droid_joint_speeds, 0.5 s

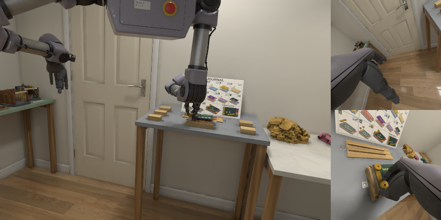R joints -10 -3 100 -39 -80 78, 364 -349 77, 1 1 -100, 26 -97 -1, 18, tips 15 28 124, 22 62 125, 5 61 125, -12 43 55, -28 40 51. L joints -49 55 142 4 -55 53, 291 343 216, 0 0 -100, -100 0 0, 96, tips 15 12 123, 26 -105 124, 5 -106 125, -16 -106 122, -40 -102 103. Torso joints 757. Base. Camera -815 146 400, 93 -26 -24, -26 -96 7

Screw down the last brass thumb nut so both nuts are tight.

[0.31, -0.01, -0.32, 0.04, -0.64, 0.86, 0.81, -0.003, -0.036, 0.011, 0.002, 0.016, 0.005, 0.000, 0.016, 0.006, 0.000, 0.000, 0.000, 0.000, 0.000, 0.000, -0.02, 0.04, 0.00, -0.02, 0.02, 0.05, 0.00, 0.000, 0.000, 0.000, 0.000, 0.000, 0.000, 0.000, 0.000, 0.000, 0.000, 0.000, 0.000, 0.000, 0.000, 0.000, 0.000, 0.000, 0.000, 0.000]
